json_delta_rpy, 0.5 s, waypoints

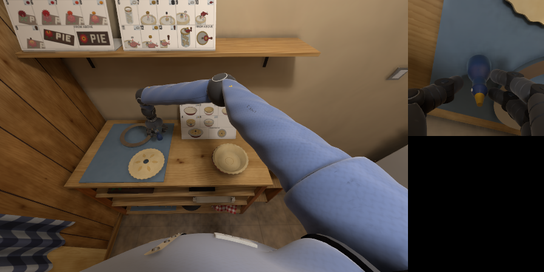R 831 337 77, 24 7 -97, -30 95 0, 38, tips 0 -30 176, 15 31 178, -15 30 178. Base. Head 0 49. Camera 137 0 833, 66 0 -75, 0 -100 0

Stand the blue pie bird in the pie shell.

{"arm": {"position": {"x": 0.4, "y": 0.0, "z": -0.8}, "rotation": {"roll": 0.0, "pitch": -0.2, "yaw": 0.0}, "grip": 0.20, "thumb": {"thumb_x": 0.0, "thumb_y": 3.2, "thumb_z": 0.0}, "index": {"index_x": 0.0, "index_y": -4.1, "index_z": 0.0}, "middle": {"middle_x": 0.0, "middle_y": -3.6, "middle_z": 0.0}}, "head": {"pan": 0.0, "tilt": -0.1}}
